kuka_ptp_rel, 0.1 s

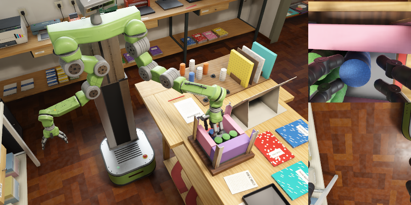R joints 81 -63 83 67 152 95 -19, 128 -473 806, 2 -13 -99, 0 99 -13, 126, tips 18 -74 147, 18 74 147, -18 74 147, -18 -74 147. L joints 24 30 57 20 50 -125 21, 624 410 1013, 13 -5 -99, -99 0 -13, 42, tips 19 29 147, 18 -29 147, -18 -29 147, -18 29 147. Torso joints 743. Base. Camera 1273 -166 2070, -67 25 -70, 40 92 -6

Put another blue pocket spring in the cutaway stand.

R: PTP_REL {A1 -0.03, A2 -0.09, A3 0.08, A4 0.08, A5 -0.04, A6 0.08, A7 0.00}
L: PTP_REL {A1 0.10, A2 -0.04, A3 1.24, A4 -0.54, A5 0.71, A6 -1.09, A7 0.65}
L: GRIP(61.5)
